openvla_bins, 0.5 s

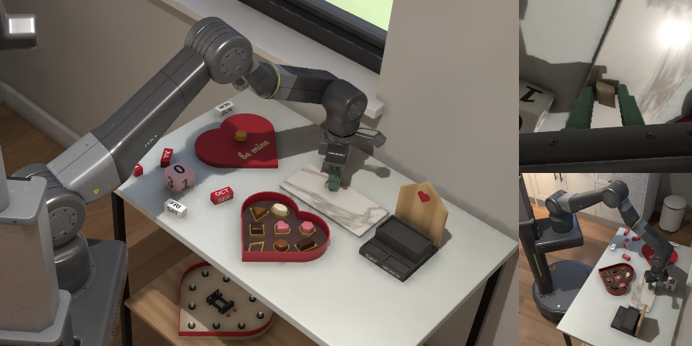R 176 14 2027, -5 75 66, -22 63 -74, 29. Base. Camera 1360, 6 -75 -65

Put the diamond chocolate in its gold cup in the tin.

128 125 125 128 128 128 37 128 128 128
